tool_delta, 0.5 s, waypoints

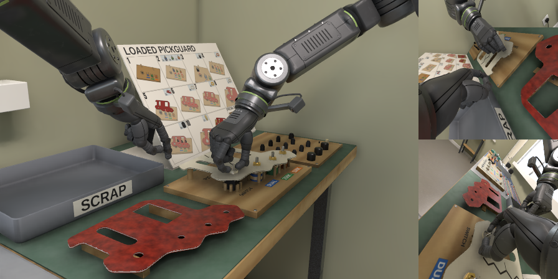R 43 241 653, -5 100 -3, -75 -5 -66, 6, tips 15 25 90, 15 52 91, 5 37 60, -9 34 54, -18 33 49. L -114 206 615, -11 99 8, -62 0 -78, 0, tips 28 -66 80, 24 -92 102, 5 -33 54, -8 -32 50, -19 -32 46. Base. Camera 273, 0 26 96, 100 -1 0

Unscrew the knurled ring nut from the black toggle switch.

R501502502498507393494t501506497i501494497m500500496r500500497l500500498 L500500500500500500501t500500500i500501500m500500500r500500500l500500500 B500500500
